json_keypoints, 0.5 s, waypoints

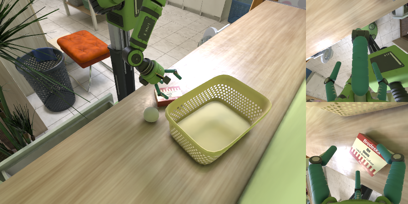R 463 -198 985, 41 53 -74, 46 -82 -34, 102. L 346 76 1343, 0 0 -100, 0 -100 0, 102. Camera 807 -702 1533, -45 51 -73, 74 67 2
{"right": {"points": [413.8, -262.3, 1074.3, 434.6, -148.3, 1006.0, 490.9, -248.0, 965.0]}, "left": {"points": [345.7, 76.3, 1462.7, 345.8, 15.3, 1342.7, 345.9, 137.3, 1342.7]}}

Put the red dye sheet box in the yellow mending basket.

{"right": {"points": [427.5, -243.1, 1025.2, 448.3, -128.8, 957.5, 504.8, -228.3, 916.1]}, "left": {"points": [345.3, 76.0, 1462.8, 345.4, 15.1, 1342.8, 345.5, 137.1, 1342.9]}}
